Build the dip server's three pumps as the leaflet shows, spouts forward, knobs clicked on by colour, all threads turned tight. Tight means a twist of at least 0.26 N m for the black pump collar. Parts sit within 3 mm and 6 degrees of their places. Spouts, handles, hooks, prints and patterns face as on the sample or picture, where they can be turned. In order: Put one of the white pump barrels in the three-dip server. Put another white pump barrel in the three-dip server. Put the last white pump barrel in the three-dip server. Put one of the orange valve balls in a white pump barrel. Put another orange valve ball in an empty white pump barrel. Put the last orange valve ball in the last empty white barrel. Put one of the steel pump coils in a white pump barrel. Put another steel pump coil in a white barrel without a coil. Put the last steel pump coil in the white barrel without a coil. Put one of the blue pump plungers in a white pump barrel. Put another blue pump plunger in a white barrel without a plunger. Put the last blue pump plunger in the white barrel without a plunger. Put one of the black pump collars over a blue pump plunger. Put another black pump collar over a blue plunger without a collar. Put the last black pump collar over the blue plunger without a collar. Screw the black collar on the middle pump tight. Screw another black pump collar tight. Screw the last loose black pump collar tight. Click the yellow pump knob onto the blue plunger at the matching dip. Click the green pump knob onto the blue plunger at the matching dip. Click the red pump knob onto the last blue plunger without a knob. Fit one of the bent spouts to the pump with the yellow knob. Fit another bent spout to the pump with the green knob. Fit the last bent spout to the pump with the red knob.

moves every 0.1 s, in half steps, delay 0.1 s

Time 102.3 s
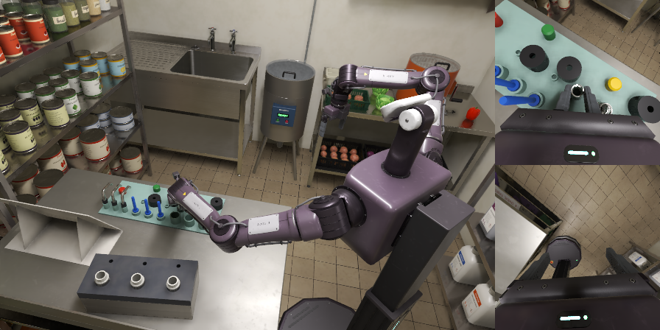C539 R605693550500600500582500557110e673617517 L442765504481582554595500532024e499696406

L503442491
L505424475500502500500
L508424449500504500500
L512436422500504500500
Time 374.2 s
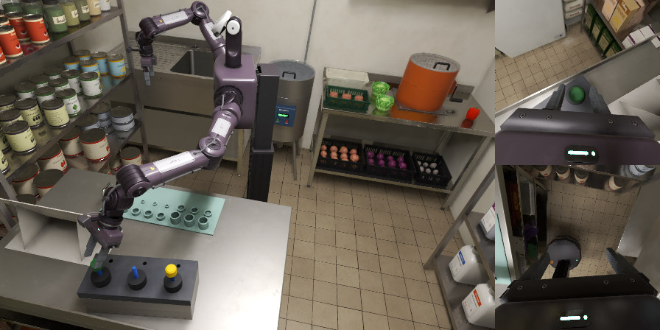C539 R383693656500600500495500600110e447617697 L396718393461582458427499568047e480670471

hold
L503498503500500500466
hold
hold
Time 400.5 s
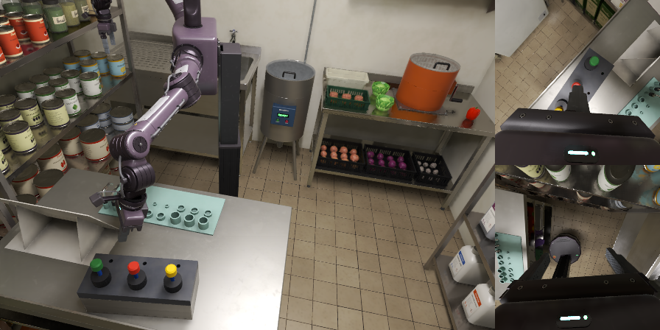C539 R338656659500600500491500600110e400579703 L424689392470594484454500589000e459616479

L500508513497508497500
L497520518495516491500
L494530525495526485500
L492540534493534479500
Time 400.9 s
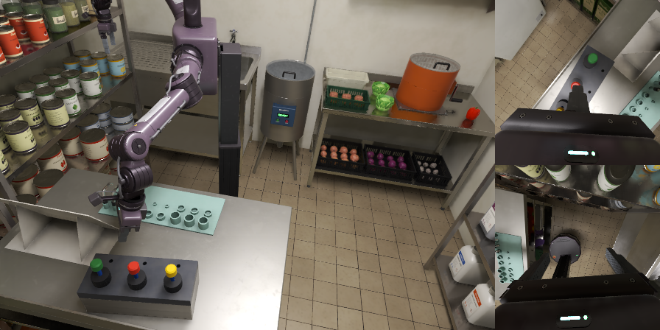C539 R338656659500600500491500600110e400579703 L424692394473595485462504593000e460617479

L489546544491544478500e511504501
L485550551490552476500e513510500
L483554558489560472500e508510499
L481556565488568470500e508512499
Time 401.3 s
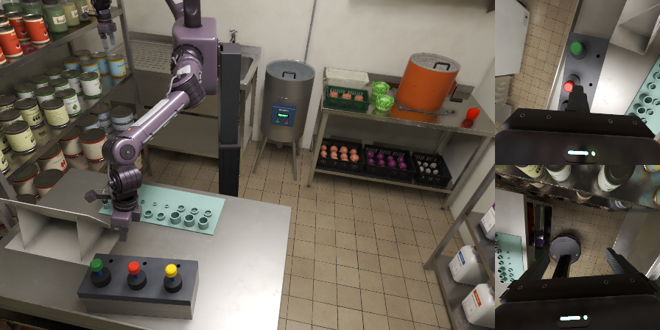C539 R338656659500600500491500600110e400579703 L420703403485598486499514599000e463617479

L477554571488572470500e508514499
L472550576489576472500e508516499
L472544581487580475500e508514499
L469538584486580475500e508516499
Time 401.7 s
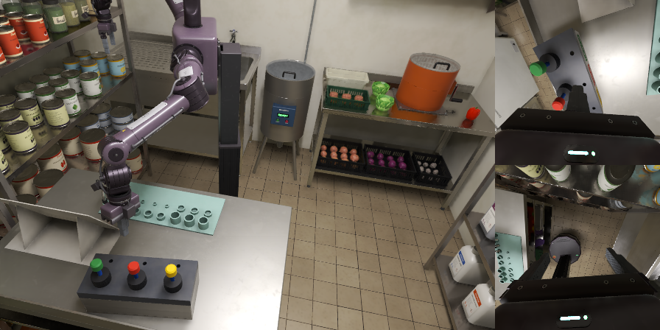C539 R338656659500600500491500600110e400579703 L414715419498598481556516581000e465619479

L467530585486580477500e508518499
L465522585487576479500e504518499
L468514582486572483500e504514499
L469508578487566485500e504516499
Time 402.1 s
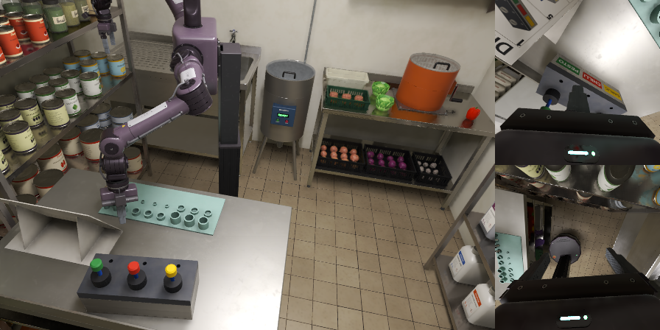C539 R338656660500600500491500600110e400579703 L406722437501596471594509533000e468622480

L472502568487556487500e502516499
L474500561489548491500e500510500
L481498551492538494500e500506500
L487496538494528496500e499510498
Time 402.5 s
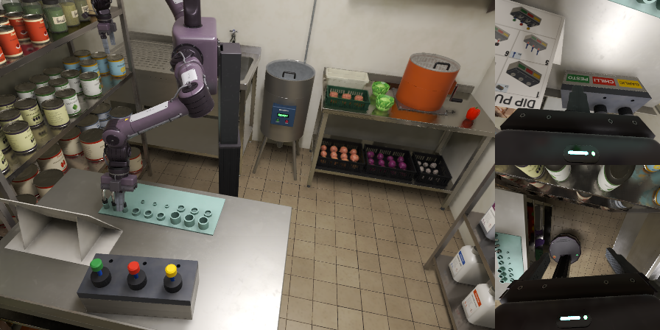C539 R338656660500600500491500600110e400579703 L399722451495593463600502492000e469624480

L493496523495518497500
L497498511
hold
L503498501
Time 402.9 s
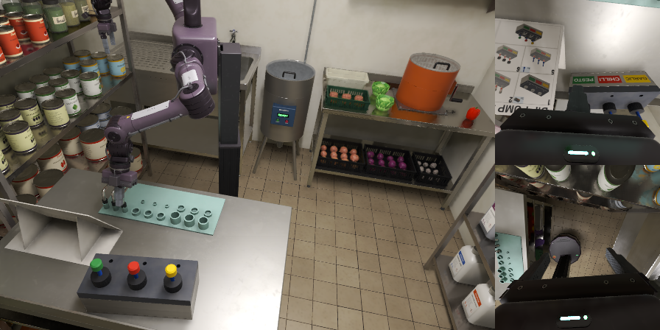C539 R338656659500600500491500600110e400579703 L397722455492592461598500481000e470625480

hold
hold
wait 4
L500502513500500500530
L496510527
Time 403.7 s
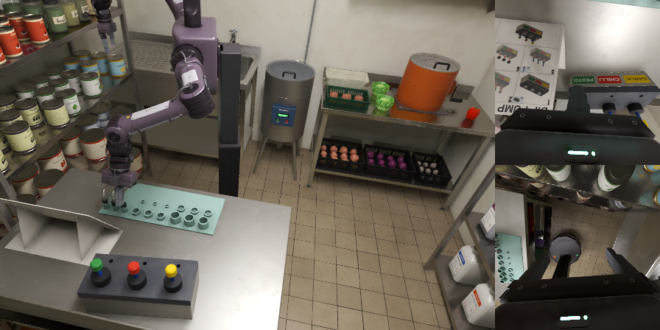C539 R338656659500600500491500600110e400579703 L397722455492592461598500481000e470625480

L487522549
L478530566
L473536578
L473538585
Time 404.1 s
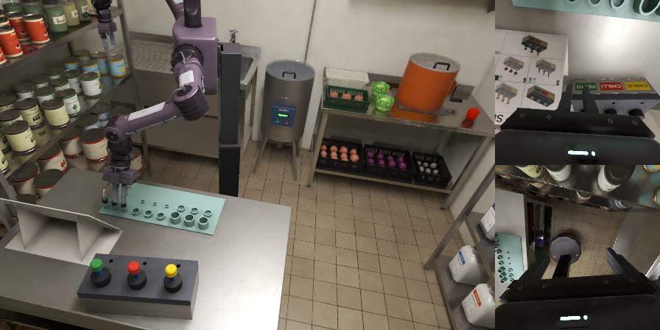C539 R338656659500600500491500600110e400579703 L394727464493592461598500481026e464627478

L474540587
L473540585
L472540583
L474540580
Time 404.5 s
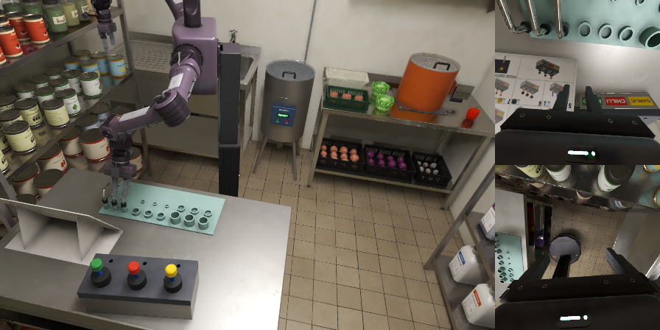C539 R338656659500600500491500600110e400579703 L387736482493592461598500481030e448633477

L480538568
L485532551
L491524530e459514511
L497516516
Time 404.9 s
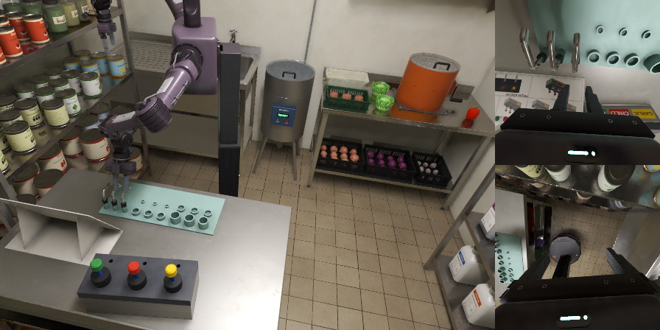C539 R338656660500600500491500600110e400579703 L382745497493592461598500481030e434641480

L500506506
L503502501
hold
hold
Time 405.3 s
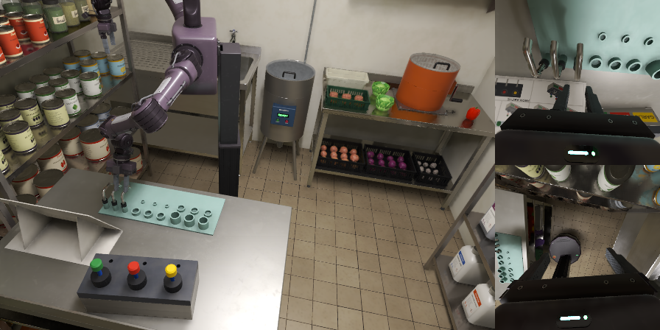C539 R338656660500600500491500600110e400579703 L381747499493592461598500481030e430642481

hold
L500508500503500501500
L500520500505498503500
L502532499
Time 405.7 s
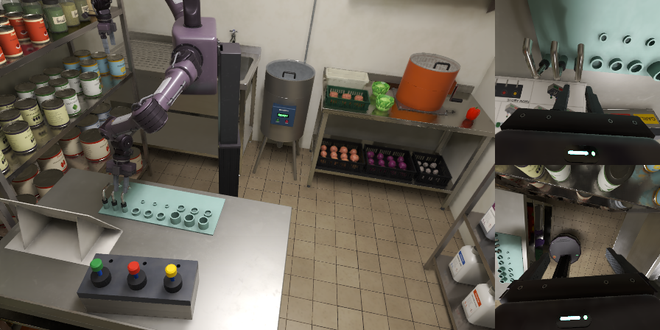C539 R338656660500600500491500600110e400579703 L381749499492592462598501481030e431642481

L503538501
L501534502
L501524502
L503512501
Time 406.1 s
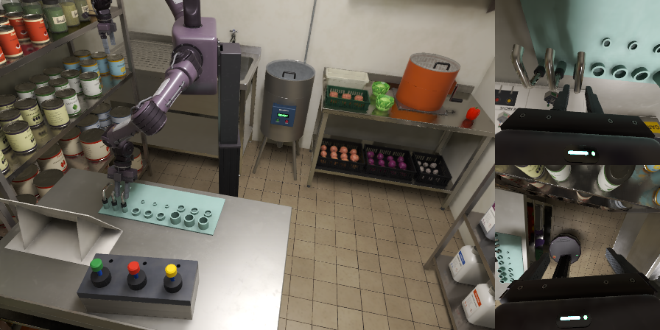C539 R338656660500600500491500600110e400579703 L381757498492592463598501482030e429645482

L503502501
hold
L503496501500500500477
L503498501
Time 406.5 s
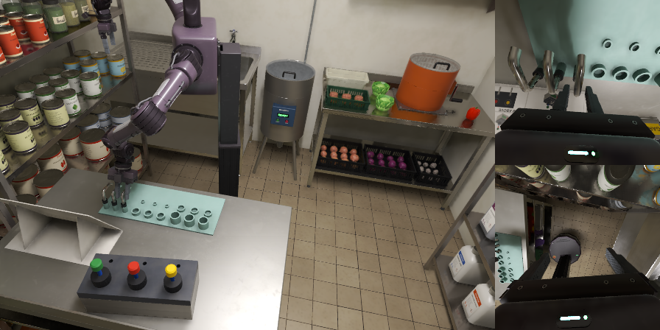C539 R338656660500600500491500600110e400579703 L381758498492593463598501482030e429645482

hold
hold
hold
hold
hold
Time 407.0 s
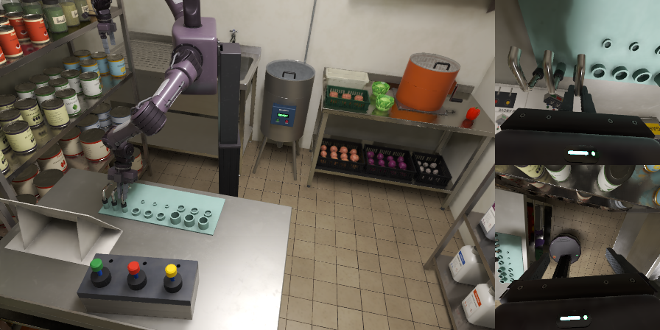C539 R338656660500600500491500600110e400579703 L381758498492593463598501482012e429645482

hold
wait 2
L501484504
L501468504
L501452504
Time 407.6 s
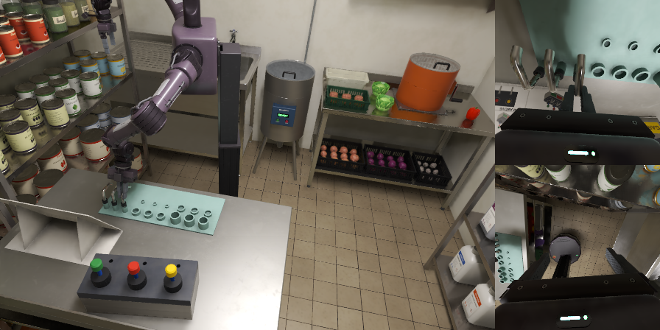C539 R338656659500600500491500600110e400579703 L381756499492592463598501482012e429645482

L505442503
L515446489
L529458472500498500500
L544466450
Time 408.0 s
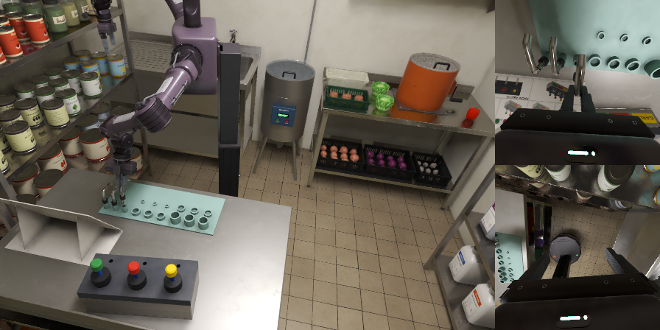C539 R338656660500600500491500600110e400579703 L383745497492593463598501482012e434641480

L559472430500496500500
L565476424
L567478423502496499500
L567480421
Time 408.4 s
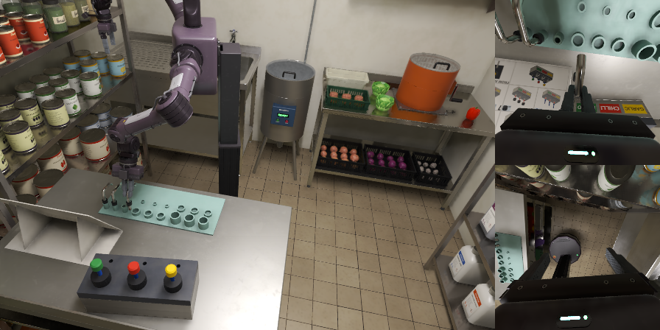C539 R338656659500600500491500600110e400579703 L398738480494593463599501485012e458630478

L567480421500496500500
L567478423500496500500e577470517
L567478423
L567480423502496499500
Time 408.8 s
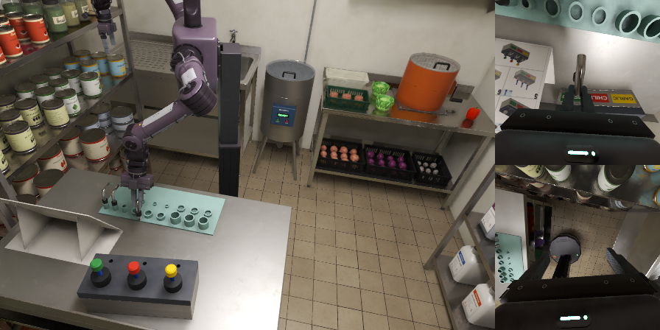C539 R338656659500600500491500600110e400579703 L412734462494593464599501487012e475622482

L569480423
L565478424500496500500
L565478424e536484520
L565478424500496500500e531488517
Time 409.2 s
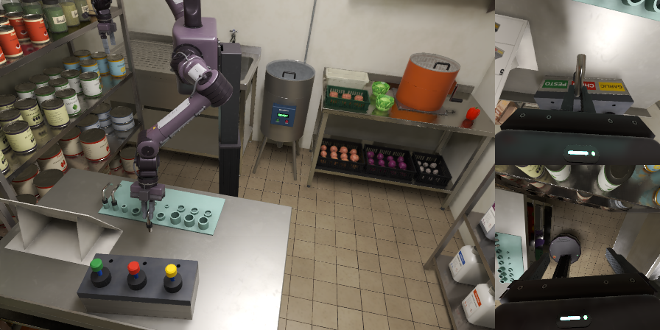C539 R338656659500600500491500600110e400579703 L425731447496593465599501490012e483617486

L567478423e521488514
L567480423500496500500e514490510
L567480423500496500500e508494506
L567478423502496499500e503494503
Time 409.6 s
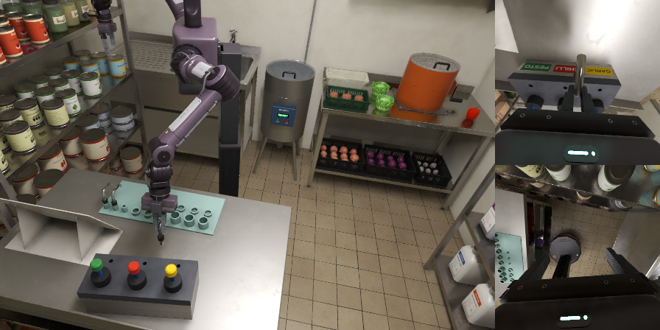C539 R338656659500600500491500600110e399580703 L440727429497594465600501493012e489614489

L564480426e495500497
L555488436500498500500e492506494
L544494450500496500500
L529500467
